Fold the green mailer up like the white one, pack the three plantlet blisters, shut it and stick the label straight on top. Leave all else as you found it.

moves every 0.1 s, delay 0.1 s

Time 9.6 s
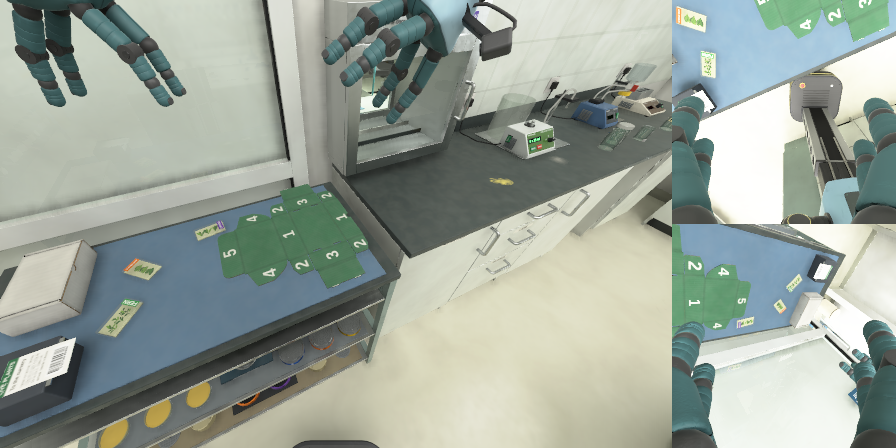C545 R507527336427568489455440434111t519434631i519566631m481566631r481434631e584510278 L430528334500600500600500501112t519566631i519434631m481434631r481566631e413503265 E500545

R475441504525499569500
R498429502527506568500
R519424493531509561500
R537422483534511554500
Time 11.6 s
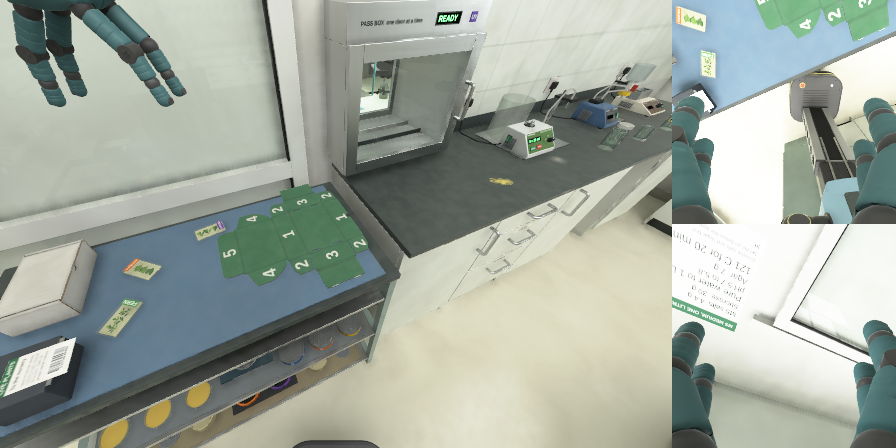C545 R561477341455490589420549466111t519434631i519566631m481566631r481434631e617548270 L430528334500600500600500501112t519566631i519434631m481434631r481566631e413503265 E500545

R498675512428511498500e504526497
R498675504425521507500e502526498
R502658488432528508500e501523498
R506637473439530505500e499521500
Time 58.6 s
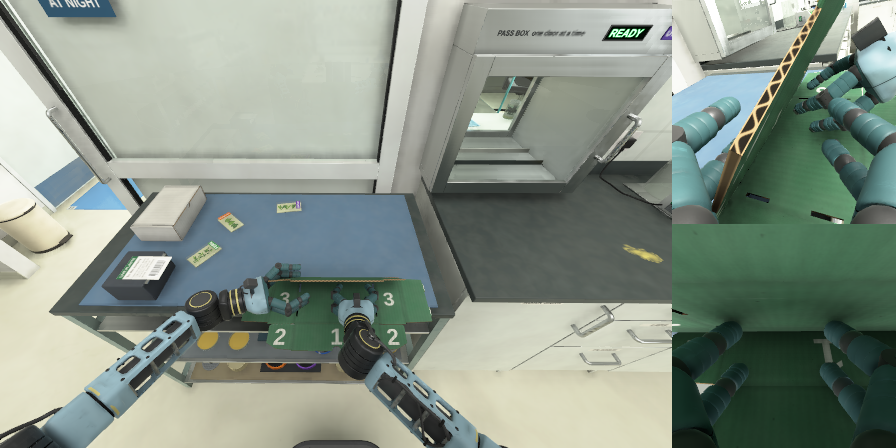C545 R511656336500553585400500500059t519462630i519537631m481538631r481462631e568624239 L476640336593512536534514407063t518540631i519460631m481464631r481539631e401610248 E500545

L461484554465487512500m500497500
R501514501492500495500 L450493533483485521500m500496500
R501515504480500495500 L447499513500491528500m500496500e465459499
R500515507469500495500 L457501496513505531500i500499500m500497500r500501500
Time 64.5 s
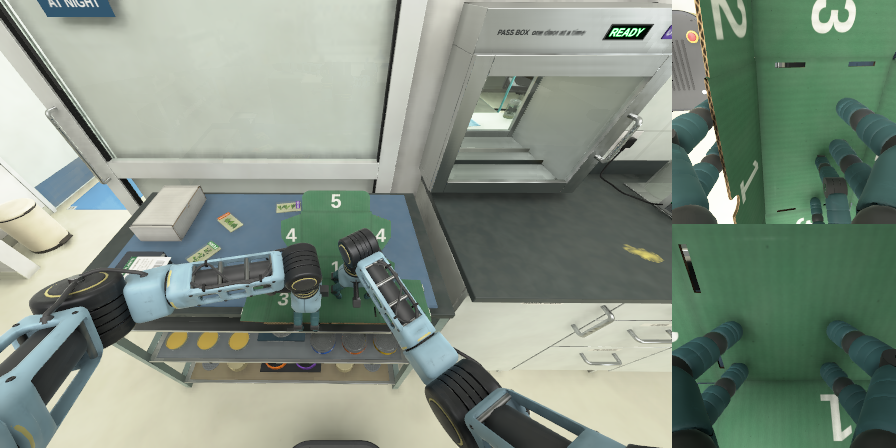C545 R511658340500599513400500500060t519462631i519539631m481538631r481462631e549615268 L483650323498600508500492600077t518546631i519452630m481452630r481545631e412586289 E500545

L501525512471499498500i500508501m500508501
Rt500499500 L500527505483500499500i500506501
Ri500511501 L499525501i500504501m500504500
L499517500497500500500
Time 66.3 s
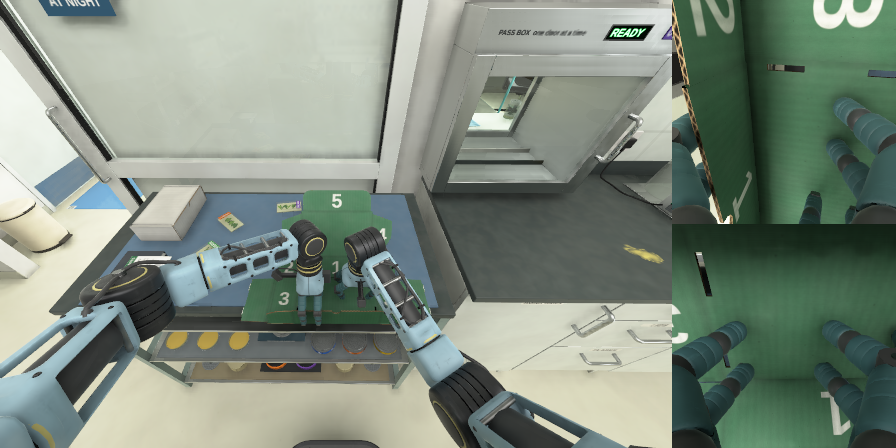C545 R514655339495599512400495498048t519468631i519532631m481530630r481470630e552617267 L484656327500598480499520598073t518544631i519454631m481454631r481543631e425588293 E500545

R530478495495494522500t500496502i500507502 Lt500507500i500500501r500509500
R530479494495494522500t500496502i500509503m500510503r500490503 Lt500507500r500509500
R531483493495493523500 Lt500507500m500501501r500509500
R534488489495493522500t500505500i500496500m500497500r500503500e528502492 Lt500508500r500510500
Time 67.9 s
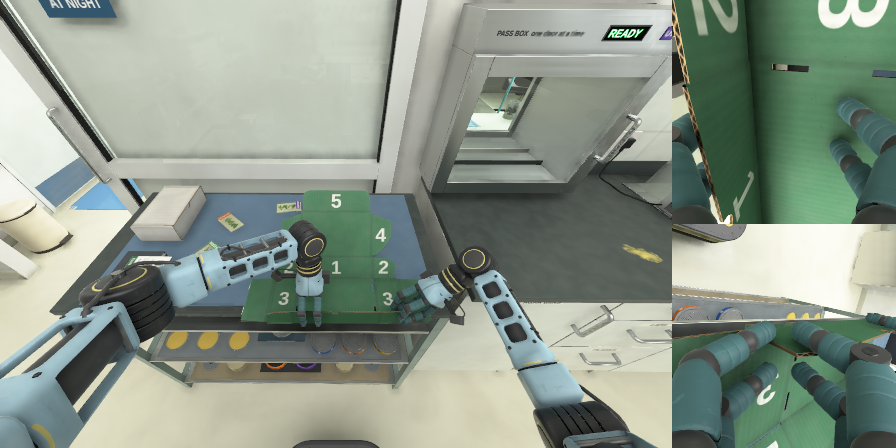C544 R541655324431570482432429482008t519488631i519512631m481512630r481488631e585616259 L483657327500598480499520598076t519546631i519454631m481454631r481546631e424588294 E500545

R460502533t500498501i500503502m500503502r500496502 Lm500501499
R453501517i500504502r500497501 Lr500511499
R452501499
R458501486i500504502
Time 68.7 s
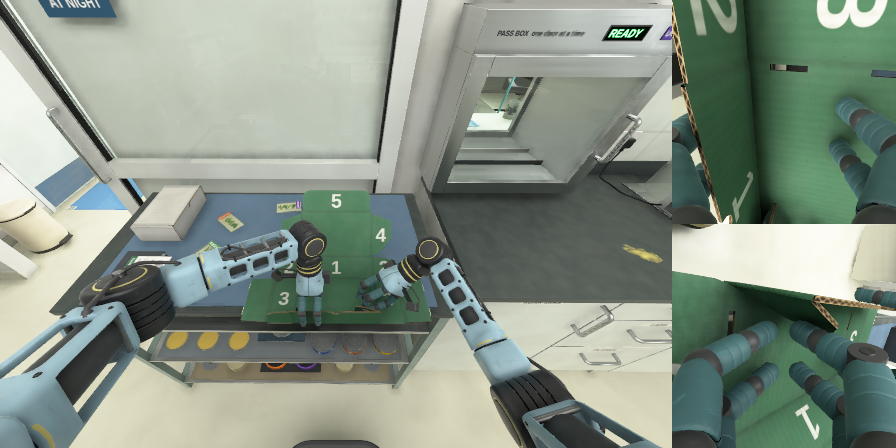C544 R519655329432571482431430482008t519488631i519512631m481512631r481488631e574616266 L483657327500598480499520598076t519546631i519454631m481454630r481545631e425588294 E500545

R519502519 Li500501501m500501501
R535500531501499500500i500501500 Lr500512499
R547496530504496497500
R549489523510491493500t500499500m500501499r500499500
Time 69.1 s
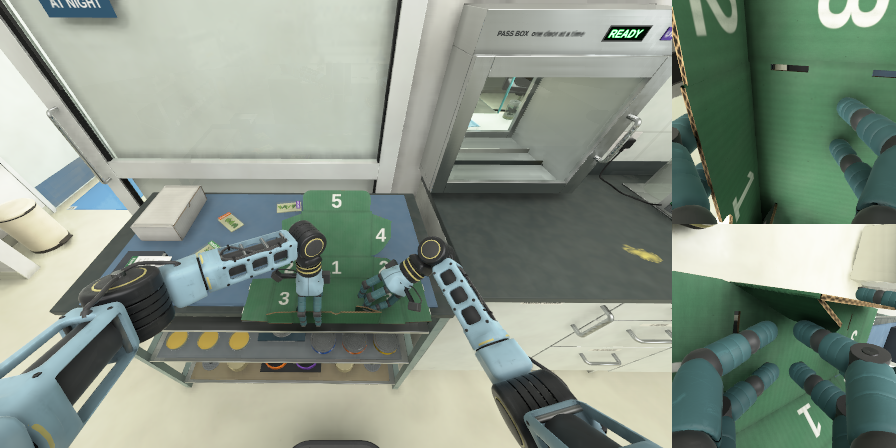C544 R522655332432571482432429482010t519488631i519515632m481512631r481488631e575615268 L484657327500598480499520598076t519546631i519454631m481454631r481546631e424588294 E500545

R544479514517484487500i500499499
R537471510523478483500t500496500i500502499m500504500r500496500 Lm500502500
R533469511526474481500t500497500 Lm500503500
R530478518525471483500t500495500i500505500m500506500r500494500
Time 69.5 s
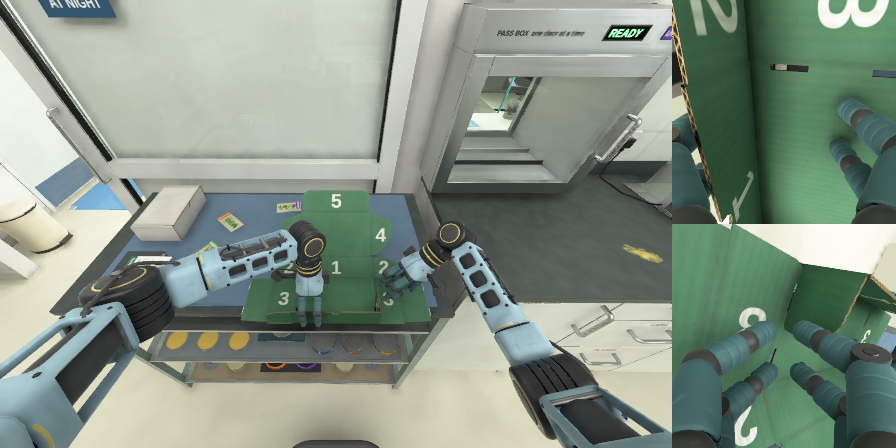C544 R537649337442580485429441461012t519486631i519514631m481513631r481487631e582610271 L483657327500598480499520598076t519546631i519454631m481453631r481546631e424588293 E500545

R528497533519468486500t500496500
R526515548514466489500t500496500i500504500m500504500r500496500 Lt500508500
R525527558510465490500i500502500
R522528554508468491500 Lt500507500
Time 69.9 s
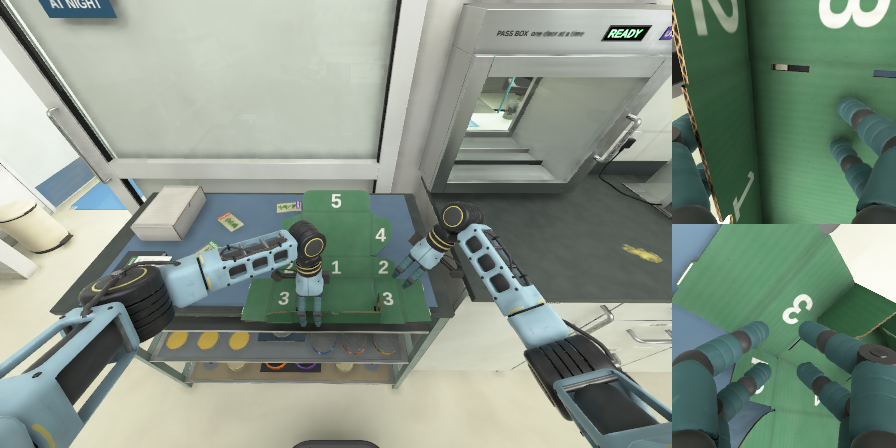C544 R546646345460591490440466427022t519481631i519519631m481519631r481481631e585604278 L483657327500598480499520598077t519547631i519454631m481454631r481546631e424588294 E500545

R515520537505478493500 Lm500502501
R508510520
hold
hold
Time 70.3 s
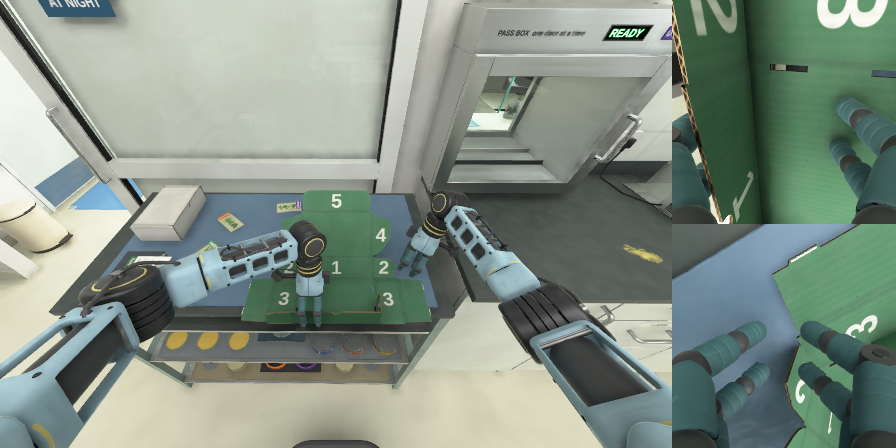C545 R552652357471595486462475411024t519480631i519520631m481519631r481480631e577593290 L484657327500598480499520598076t519546631i519454631m481454631r481545631e424588293 E500545

Lm500502500r500513499
R498503503
R485507500
R469512497500501500500
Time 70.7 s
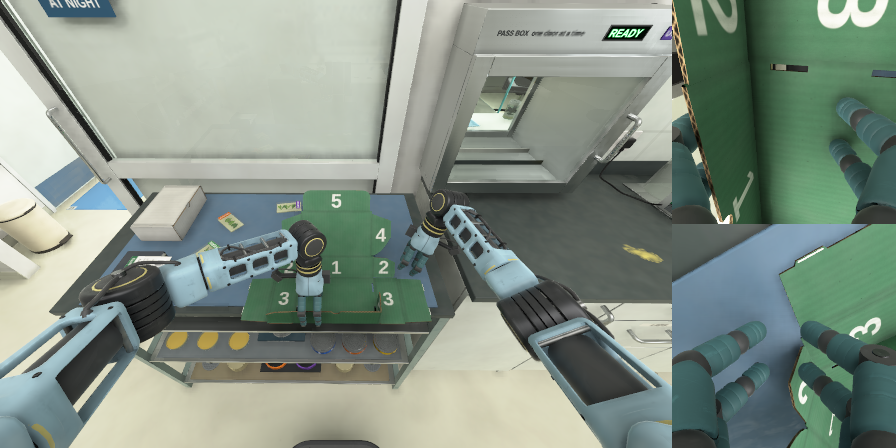C545 R552652358472595486462476411024t519480631i519520631m481519631r481480631e577593291 L483657327500598480499520598076t519546631i519454631m481454631r481546631e424588293 E500545

R464508491498508497500
R470499485495516493500 Li500502500
R479489481493525489500
R484484480492529487500
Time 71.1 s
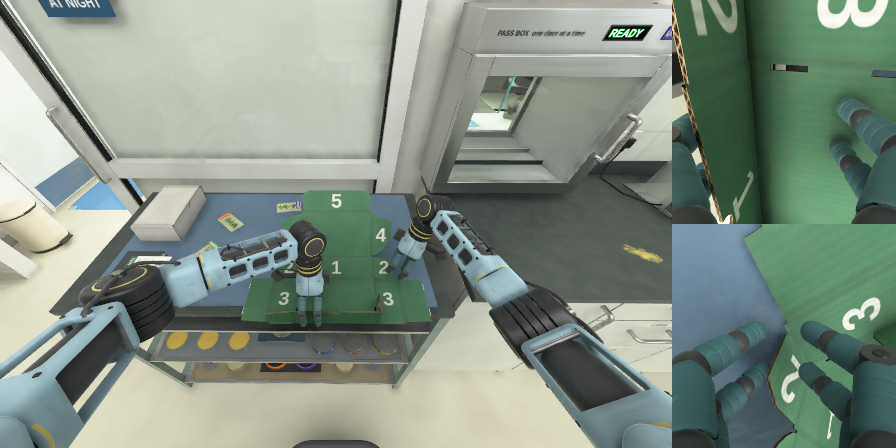C545 R543654355474596487455476414024t519480631i519520631m481519631r481480631e575597289 L484657327500598480499520598076t519546631i519454631m481454631r481546631e425588293 E500545

R483484480491532486500 Li500501500
R481486481490533485500
R479489483490532486500r500502500
R479494485491529487500
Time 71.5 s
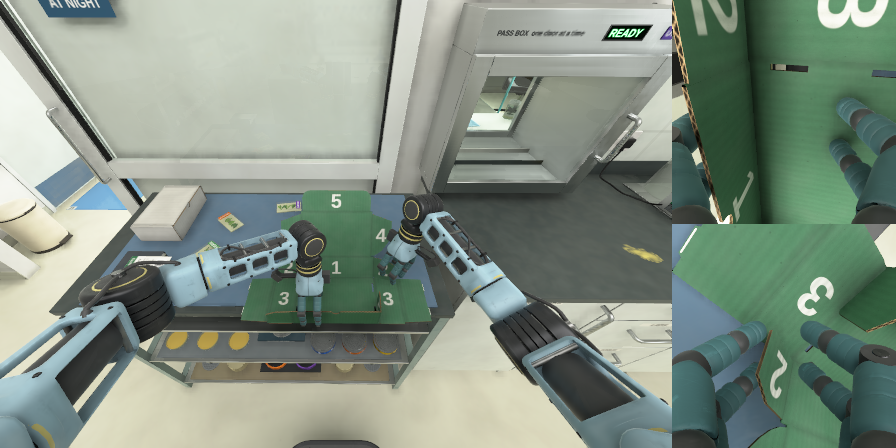C545 R538649348484598486426479436024t519480631i519520631m481519631r481478631e575601286 L483657327500598480499520598075t519546631i519454631m481454631r481546631e424588293 E500545

R479499487497525489500r500503499
R480504489503521491500
R481509489512517492500r500504499
R482513489519515493500 Lr500514500
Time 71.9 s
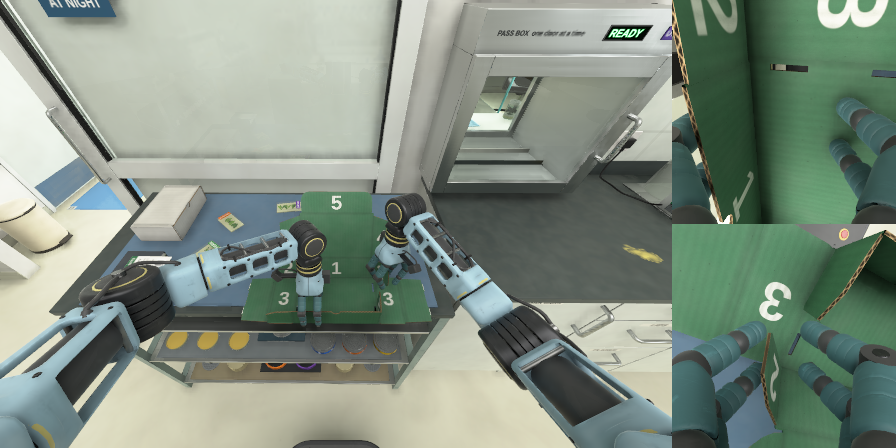C545 R532647343493599485408487462024t519480631i519520631m481519631r481479631e571603284 L484657327500598480499520598075t519546631i519454631m481454631r481546631e425588293 E500545

R485512490518512494500 Lr500514499
R488510492511511497500 Lm500501499
R491508495504510499500
R493508497501509500500t500503500i500497500m500497500r500501500 Li500500501
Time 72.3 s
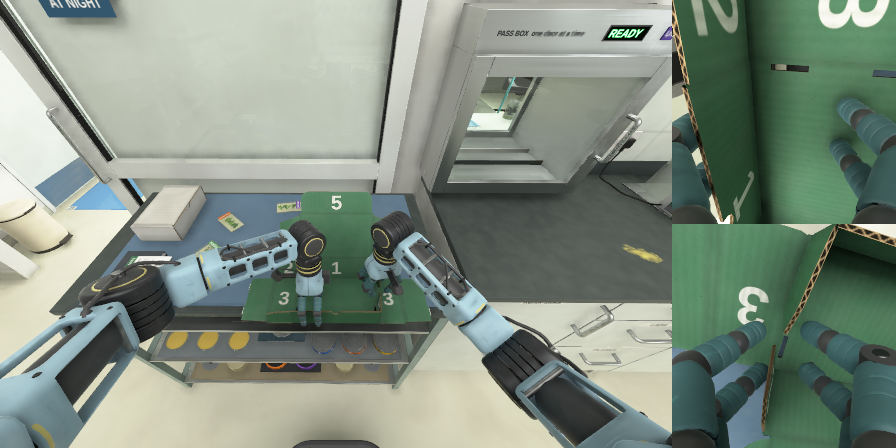C544 R527650339499600504403500475024t519480631i519520631m481519631r481480631e573609278 L484657327500598480499520598076t519547631i519454631m481454631r481546631e424588294 E500545

R495506498500507500500t500505500i500495500m500495500r500500501 Lm500501500
Rt500505500r500499500 Lt500507500
Rt500505500i500495500m500495500 Li500501500
R499502503t500505500i500495500m500495500
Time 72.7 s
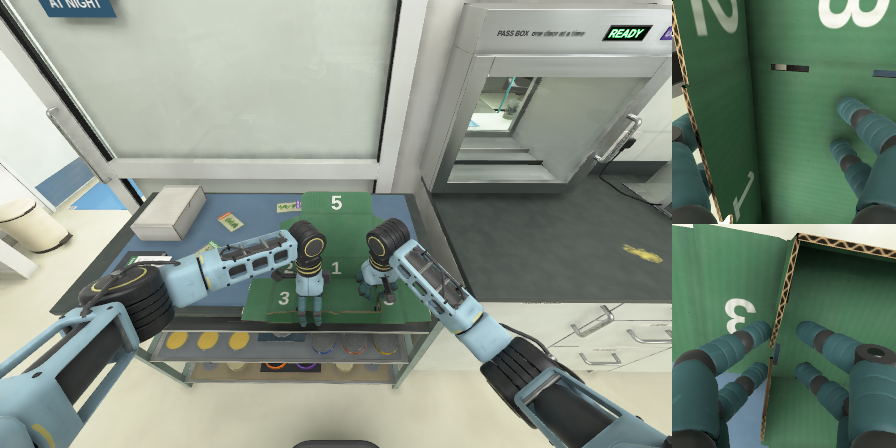C544 R525652337499600506401500484016t519484631i519516631m481516631r481479632e572611276 L484657327500598480499520598077t519547631i519453632m481454630r481546631e424588293 E500545

Rt500505500i500495500m500495500 Lm500501501
Rt500505500i500495500m500495500 Lt500506500
Rt500505500i500495500m500495500
Rt500505500i500495500m500495500 Lr500513499
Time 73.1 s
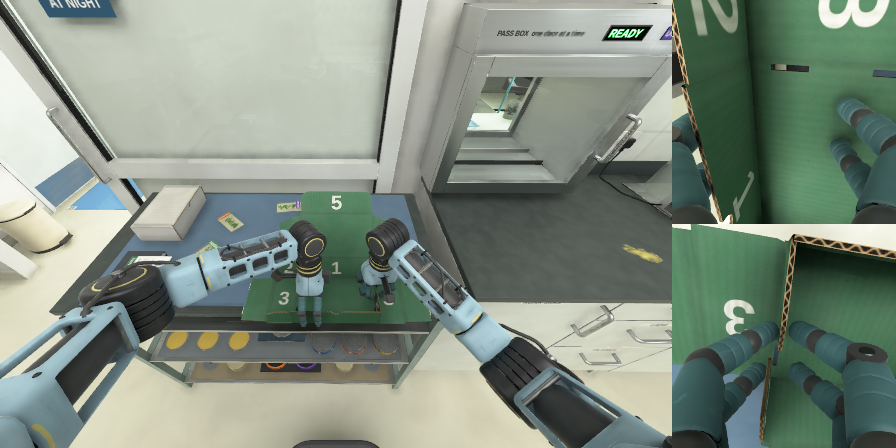C545 R525652337499600506401500484005t519490631i519511631m481510631r481478631e571611276 L484657327500598480499520598077t519547631i519454631m481454631r481546631e424588293 E500545

Rt500505500i500495500m500495500
Rt500504498i500494497m500496498r500507498
Rt500508495i500487493m500490494r500515495 Li500501499
R500503503499500500500t500512493i500480489m500485491r500521493
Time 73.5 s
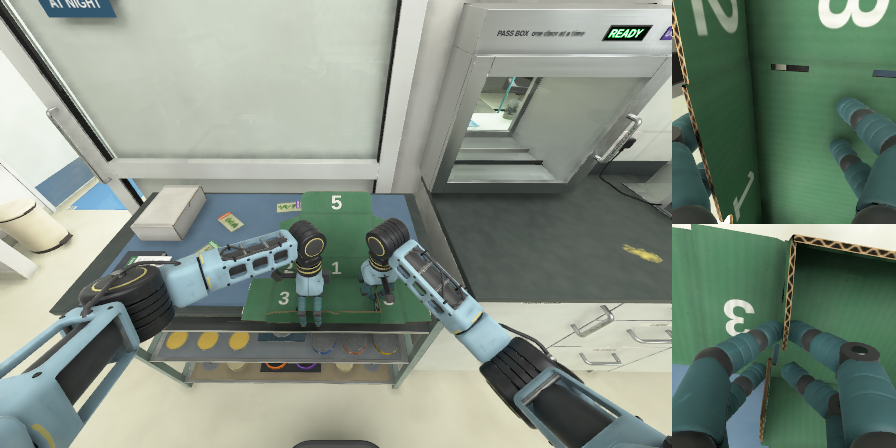C545 R525652337499600506401500484000t519493632i519508632m481505631r481479631e571611276 L484657327500598480499520598077t519546631i519454631m481454631r481546631e424588293 E500545

R500505501494506500500i500481489r500515494
R500508499488512499500m500490494r500510496 Li500501500
R499512498485514499500
R497514497486512499500i500482490
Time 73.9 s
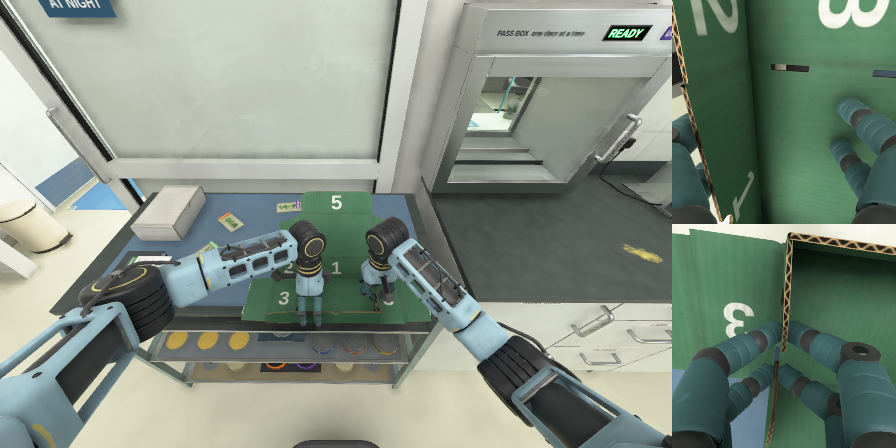C545 R525652337499600501401500489000t519493630i519507630m481501628r481486629e570610277 L483657327500598480499520598076t519547631i519454631m481454631r481546631e424588293 E500545

R494517497488507499500 Lt500505499m500502500
R493519496491503499500
R494521497493501499500i500482491r500513495
R497522497 Lt500506500i500499500m500500499
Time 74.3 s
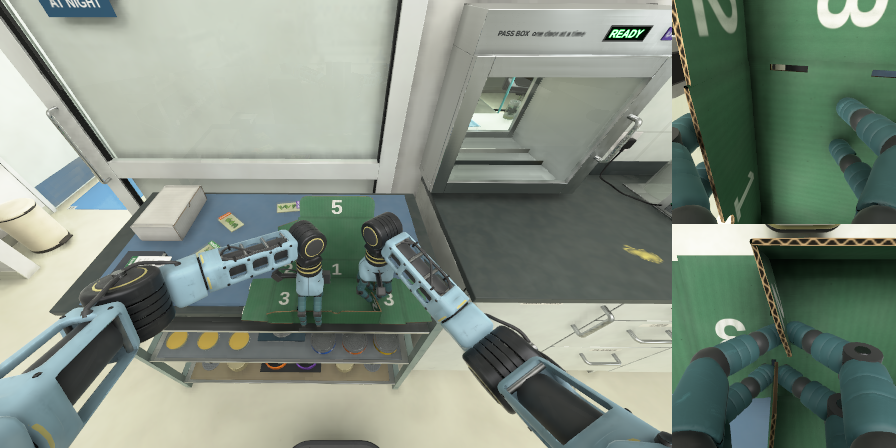C545 R524654336500599488400500499000t517495629i519508630m481500627r481486629e565609280 L484657327500598480499520598075t519546631i519455631m481455631r481545631e425588293 E500545

R499524498497500500500 Lm500499500r500514498
R499525499
R499521501
Lr500513499
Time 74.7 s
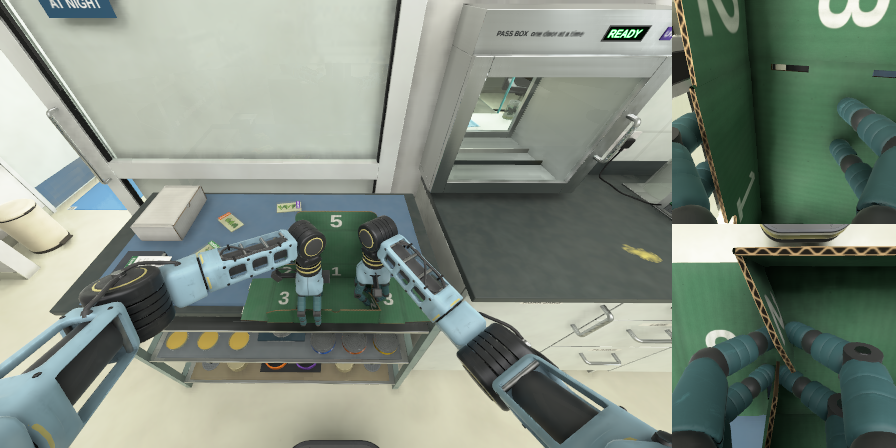C544 R523658335500599484400500499000t517494630i519507630m481501627r481486629e563608281 L483657328500598480499520598076t519547631i519454631m481454631r481546631e424588294 E500545

hold
hold
L499506502t500503501
Rt501517492i500474485m500481488r500521490 L499498501
Rt501521487i500468478m500475481r500528484 L499488501r500511499
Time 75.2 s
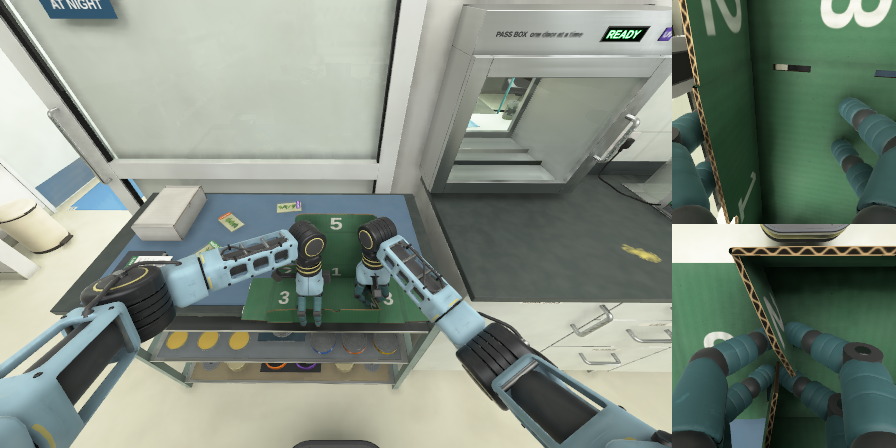C544 R523659336501599485400500499000t518494630i519507630m481501627r481486628e563608281 L483657328500598480499520598078t519548631i519454631m481454631r481548631e425588294 E500545

L499478501t500498500i500502500m500502500r500501500
R499515501r500528484 L499469501r500495501
Rt501521488i500468478 L498467500498499499500t500491500i500506501m500505500r500486501
L493471498500491498500t500496500i500505500m500505500r500487500
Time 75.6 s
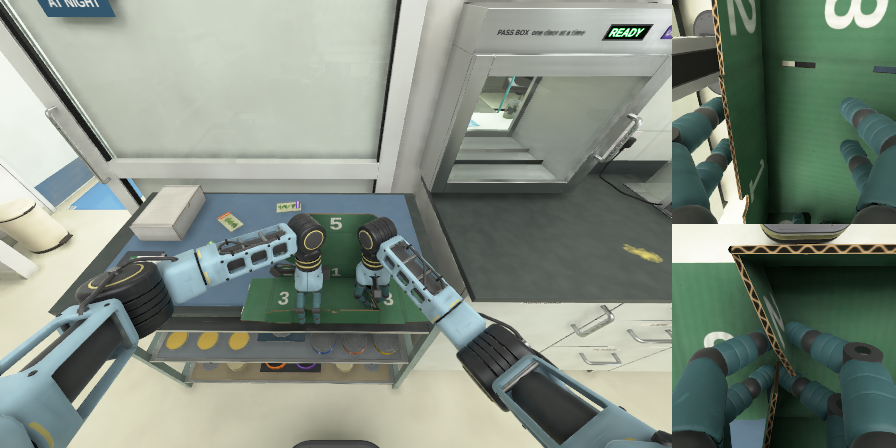C545 R523659335501599484400501499000t518494629i519507629m481500627r481487628e563609280 L483651326500597476499524597077t519548631i519455631m481455631r481553631e424586294 E500545

L486478495501481495500t500496500i500505500m500505500r500488500e466493491
R499515502496500501500 L479484492502470493500t500496500i500505500m500505500r500496500
R499514503493500501500 L473489490502462491500t500490500i500505500m500505500r500495500
R499514503490500501500 L471491488503458489500t500496500i500505500m500505500r500495500
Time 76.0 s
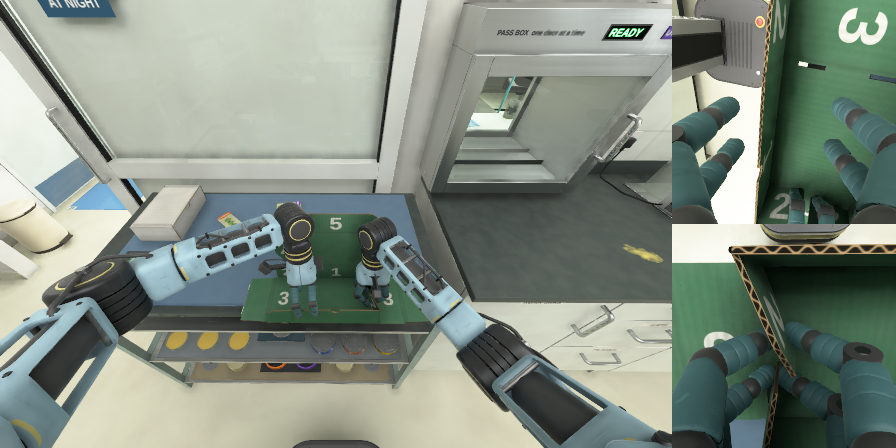C545 R523659335501599484400501499000t518494629i519507629m481500627r481487628e562608280 L480642324507597478485523596065t519542631i519461631m481460631r481541631e415584292 E500545

R499513503489500501500 L470493488503456489500t500495500i500505500m500505500r500490500
L470494489503456489500t500495500i500505500m500505500r500495500
L470495493501456488500i500505500m500505500r500495500
L469499509496456486500t500495500i500505500m500505500r500495500
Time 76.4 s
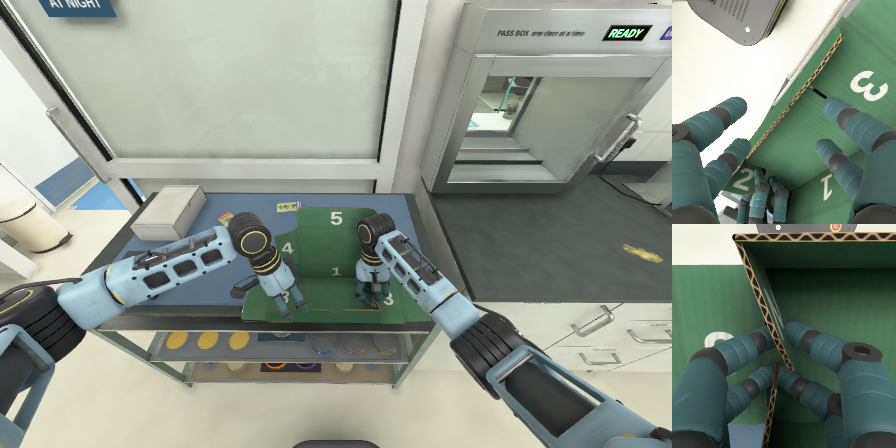C544 R523658336501597476400501500000t518494629i519506630m481499626r481487627e560606284 L472639320527596491445523580052t519534632i519466631m481466631r481533631e397584280 E500545

L467503527492457484500t500494500i500505500m500505500r500494500
L466507541488458482500t500494500i500505500m500505500r500495500
L465509548487459480500t500494500i500510500m500510500r500494500
L465511549487459480500t500494500i500505500m500505500r500494500
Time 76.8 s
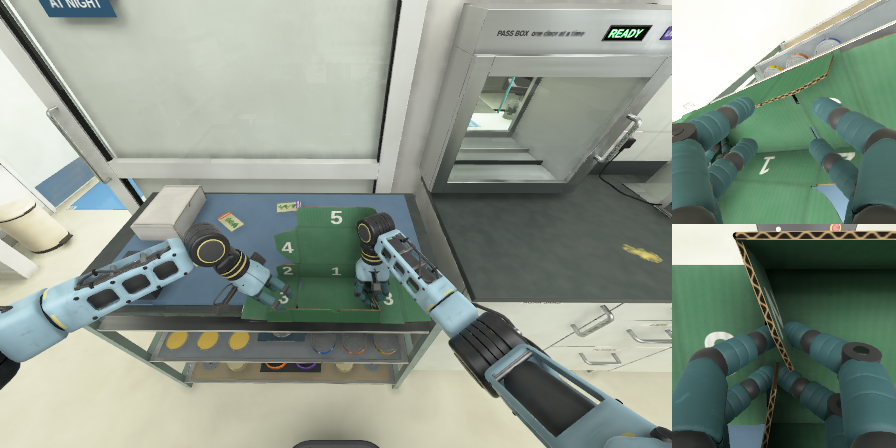C544 R523658336501597476400501499000t518494629i519506630m481499626r481487627e560606284 L462638325544590503419538545040t519527632i519472631m481471631r481528631e387582268 E500545

L468513550487458479500t500494500i500505500m500506500r500489500
L479521551487454478500t500494500i500505500m500505500r500494500e504511497
L493531551488453477500t500494500i500505500m500505500r500494500
L513541543492464483500t500494500i500505500m500505500r500494500
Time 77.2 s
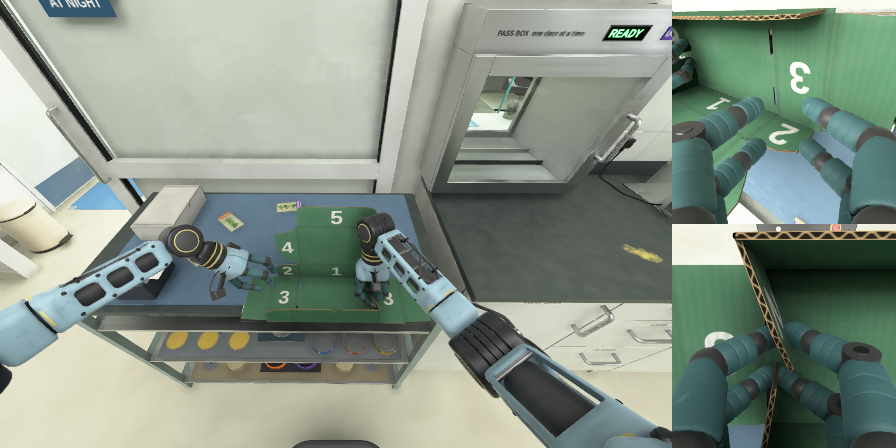C544 R523659336501597476400501499000t518494629i519506630m481499626r481487627e560606284 L452641340560579515420560499025t519520632i519479631m481479631r481519631e387584266 E500545

L526544530496479490500t500494500i500505500m500505500
L526535501i500505500m500505500r500495500
L521521475i500503500m500503500r500499500
L523510459t500495498i500506498m500506498r500494498
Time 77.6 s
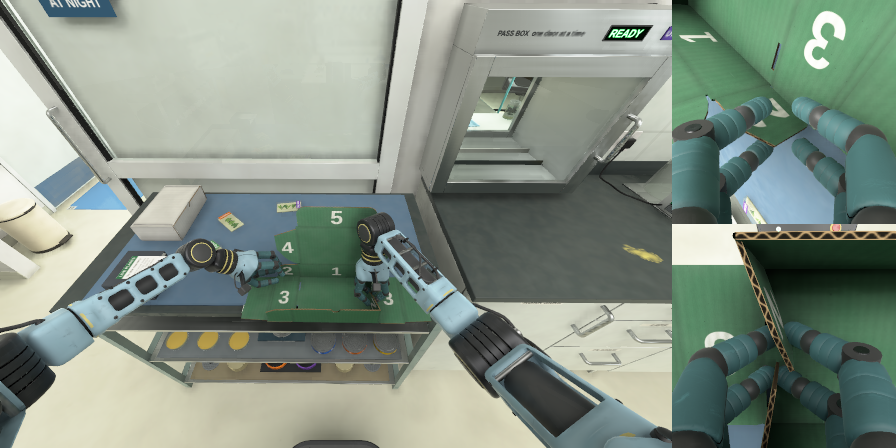C545 R523659335501597476400501499000t518494629i519506630m481499626r481487627e560606283 L457653350565571529435571471012t519513632i519484631m481484631r481514631e393592268 E500545

L534505457t500500499i500502500m500504500r500497500
L546503469t500501500r500499500
L552501484i500500501e510507509
L551501503e520511520
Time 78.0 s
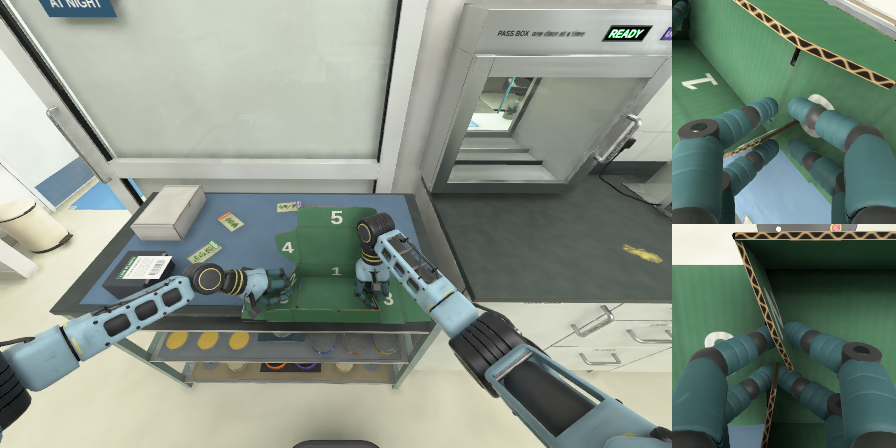C544 R523659336501597476400501500000t518494629i519506630m481499626r481487627e560606284 L466655337564571530435571471007t519511631i519488631m481489631r481511631e389592263 E500545

L544502517
L533502525
L522502526m500498501
L512501519m500497501
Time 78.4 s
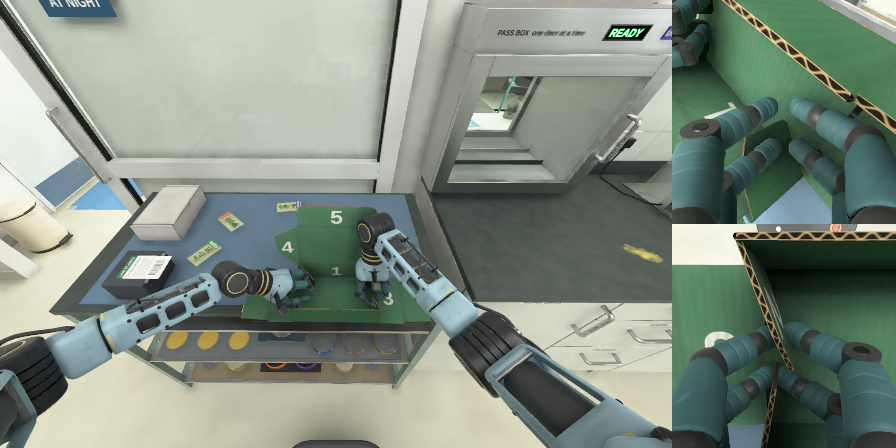C545 R523658336501597476400501499000t518494629i519506630m481499626r481487627e560606284 L480655339564571529435571471008t519512631i519488631m481490631r481512631e396595269 E500545

L503501509
L486501491m500497500
L472502476m500497500
L472502475
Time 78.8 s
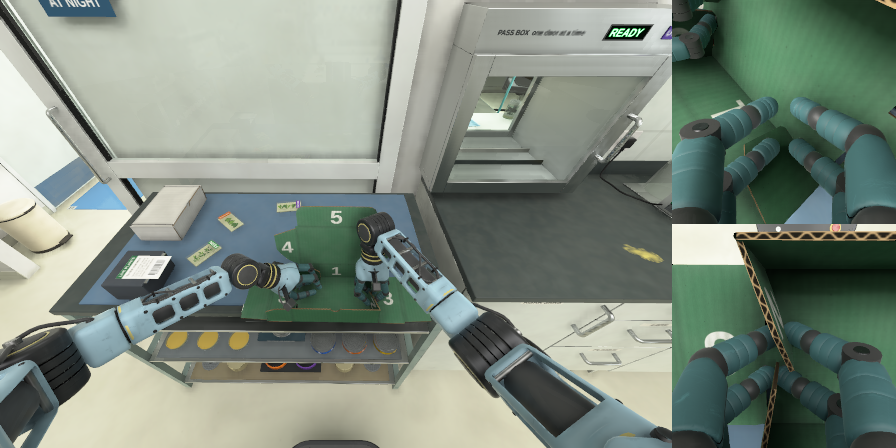C545 R523658335501597476400501499000t518494629i519506630m481499626r481487627e560606284 L482655342564571529435571471008t519512631i519488631m481488631r481512631e399596271 E500545

hold
Lm500501500
Lm500501500
hold
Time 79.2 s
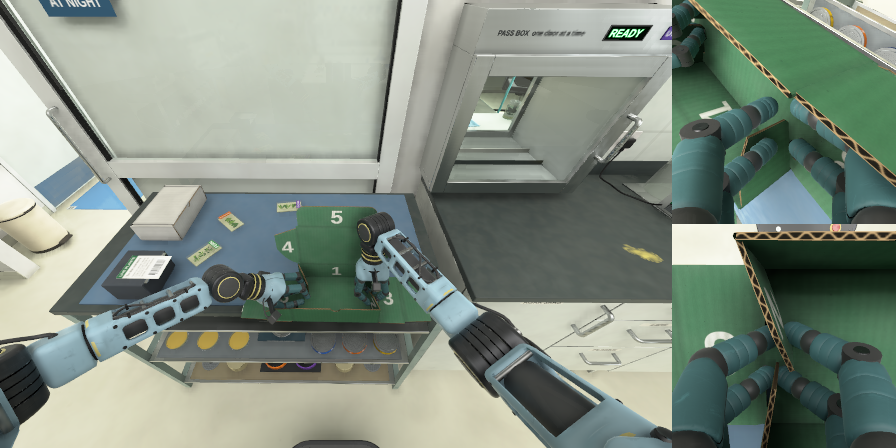C544 R523658336501597476400501500000t518494629i519506630m481499626r481487627e560605284 L475655336564571530435571471008t519512631i519488631m481487631r481512631e392593265 E500545

hold
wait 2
L501503504
hold
hold
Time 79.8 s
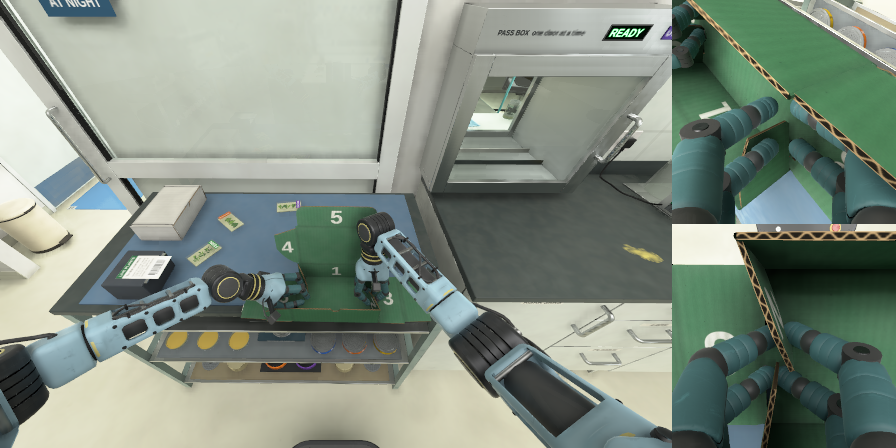C545 R523658336501597476400501500000t518494629i519506630m481499626r481487627e560606284 L475655335564571529435571471008t519512631i519488631m481488631r481512631e392593265 E500545

hold
L482498502499510500500
L463493501499522501500
L448486502499534500500
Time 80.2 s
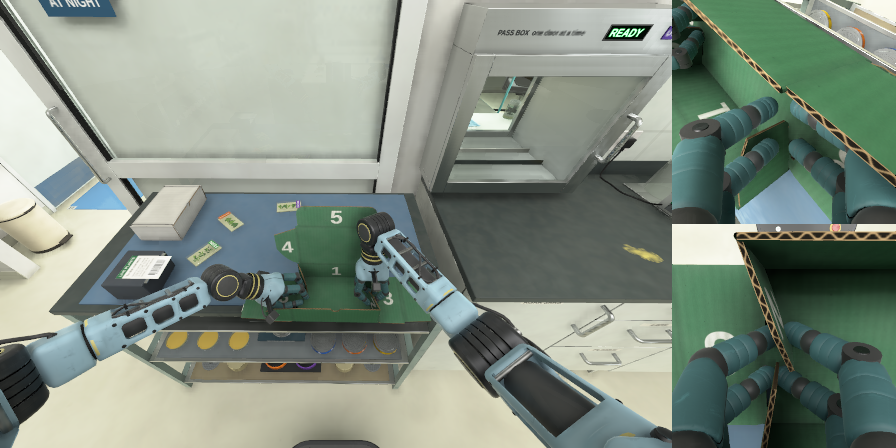C545 R523658336501597476400501499000t518494629i519506630m481499626r481487627e560606284 L473655335565571526434570474008t519512631i519488631m481488631r481512631e392593265 E500545

L445481503499541499500
L448480501499543498500
L455481494499540498500
L471489474499529499500
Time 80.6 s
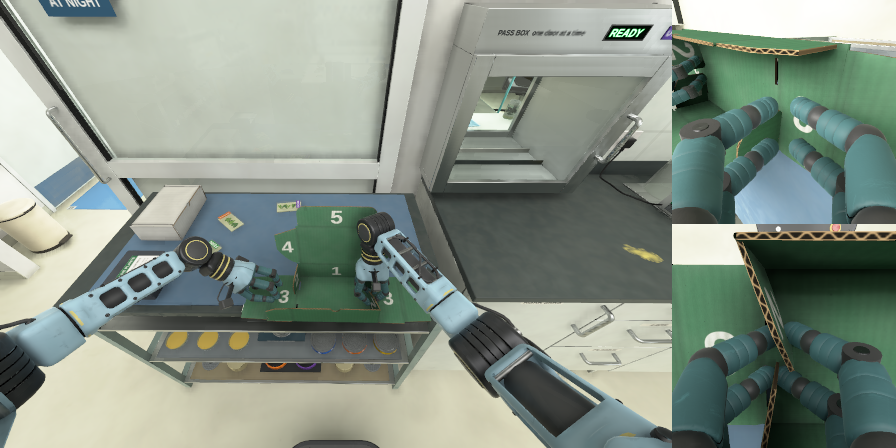C545 R523658336501597476400501500000t518494629i519506630m481499626r481487627e560606284 L456649334570571497429570503008t519512631i519488631m481488631r481512631e391589268 E500545

L489499456
L511517456
L526529471
L527528501e515513510
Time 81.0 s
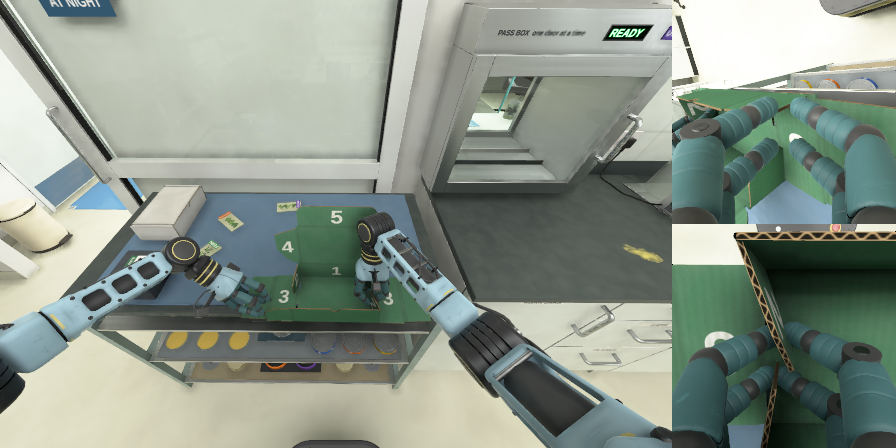C544 R523658336501597476400501500000t518494629i519506630m481499626r481487627e560606284 L453650322569571484431570516008t519512631i519488631m481488631r481512631e388587265 E500545

L521518527
L519508542500495500500
L523503542500489500500
L534502529500485500500
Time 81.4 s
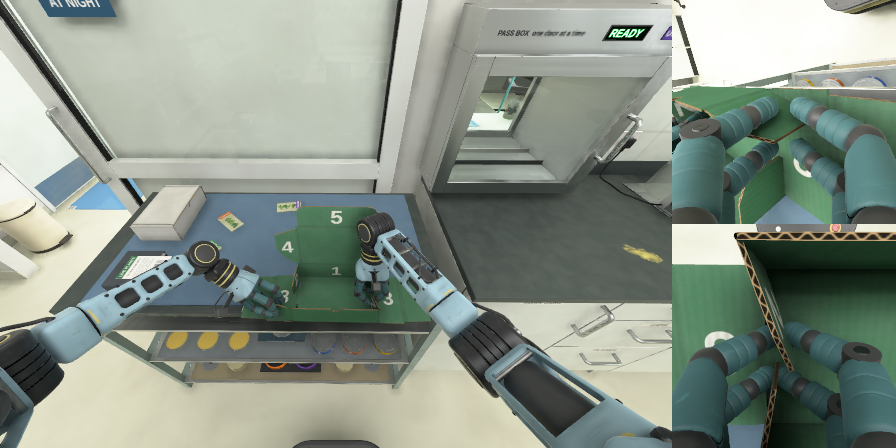C545 R523658336501597476400501500000t518494629i519506630m481499626r481487627e560606284 L460655328569570484431571515007t519512631i519488631m481488631r481512631e394592269 E500545

L543501513500485500500
L546501500500489500500i500499500
L545501491500492500500i500492503
L539502487i500486506m500505498
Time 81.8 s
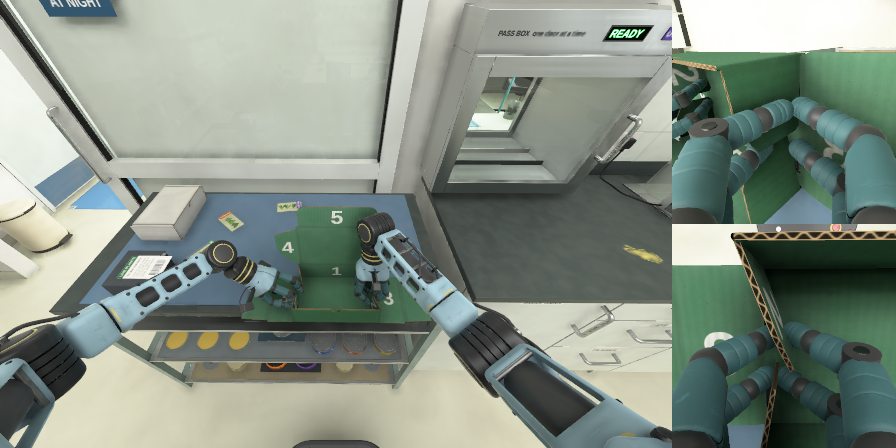C545 R523658336501597476400501500000t518494629i519506630m481499626r481487627e560605284 L472655332571571494430571505000t519512631i519498627m481484632r481512631e399594272 E500545

L529501486i500488504
L517501491i500491503
L508499496i500494502
L503488500e495492502
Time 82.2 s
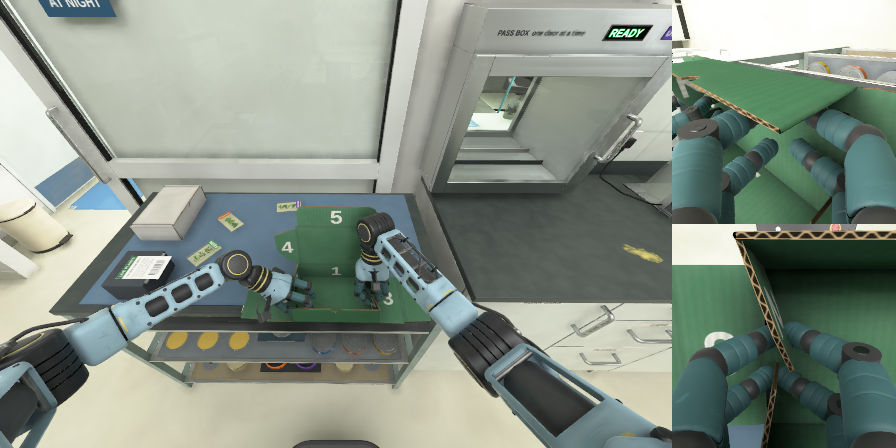C545 R523658336501597475400501499000t518494629i519506630m481499626r481487627e560605284 L481655328571571497429571503010t519512631i519486632m481488631r481512631e399596271 E500545

L501474502i500496501
L499462503
L492459502501499501500
L473466498507494508500i500499500
